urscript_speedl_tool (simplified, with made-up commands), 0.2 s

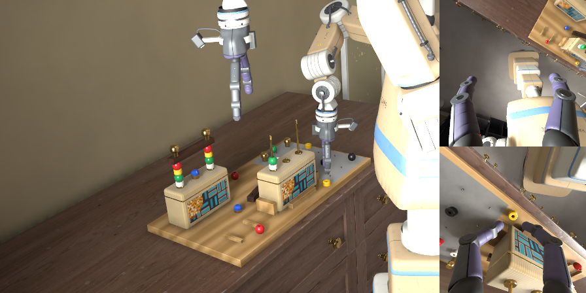R 219 774 1598, -5 100 1, -8 0 -100, 32, tips 0 -24 146, 0 24 147. L 0 384 1130, 0 100 0, 19 0 98, 126, tips 0 75 146, 0 -74 147. Base. Camera 858, -5 39 92, 99 12 0

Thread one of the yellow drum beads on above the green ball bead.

right: speedl(in_tool([-0.001, 0.001, 0.048, 0.00, 0.00, 0.00]), a=5)
right: rq_move(191)
right: set_thumb([0.000, 0.000, 0.000])
right: set_index([0.000, 0.000, 0.000])
left: speedl(in_tool([0.000, 0.000, 0.000, 0.00, 0.00, 0.00]), a=5)
left: rq_move(0)
left: set_thumb([0.000, 0.000, 0.000])
left: set_index([0.000, 0.000, 0.000])
set_base([0.000, 0.000, 0.00])
